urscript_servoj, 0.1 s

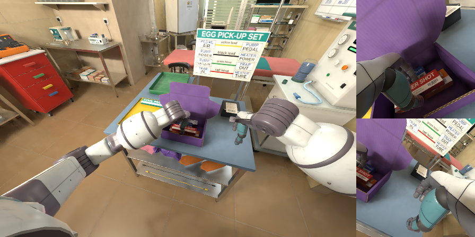R joints 72 48 -54 130 37 -94 63, 618 -142 178, 0 0 -100, 100 0 0, 60, tips 22 18 153, 30 98 155, 6 98 155. L joints 56 36 -44 114 23 -85 49, 696 131 54, -1 0 -100, -100 1 1, 36, tips 21 -29 153, 30 -85 154, 6 -85 155. Torso joints 487. Base. Head 16 44. Camera 190 23 636, 69 20 -69, 28 -96 0
servoj([1.2498, 0.8417, -0.9439, 2.2698, 0.6502, -1.6399, 1.1049]) # right
rq_move(126) # right
set_thumb([0.022, 0.018, 0.153]) # right
set_index([0.030, 0.098, 0.155]) # right
set_middle([0.006, 0.098, 0.155]) # right
servoj([0.9761, 0.6345, -0.7735, 1.9874, 0.4059, -1.4824, 0.8520]) # left
rq_move(178) # left
set_thumb([0.021, -0.029, 0.153]) # left
set_index([0.030, -0.085, 0.154]) # left
set_middle([0.006, -0.085, 0.155]) # left
set_torso([0.487])
set_base([0.000, 0.000, 0.0000])
set_head([0.2806, 0.7683])

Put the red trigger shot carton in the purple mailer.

rq_move(125) # right
set_thumb([0.022, 0.017, 0.153]) # right
set_middle([0.006, 0.098, 0.154]) # right
servoj([0.9779, 0.6346, -0.7722, 1.9896, 0.4077, -1.4856, 0.8518]) # left
rq_move(176) # left
set_index([0.030, -0.086, 0.154]) # left
set_middle([0.006, -0.086, 0.155]) # left
set_base([0.000, 0.000, 0.0002])
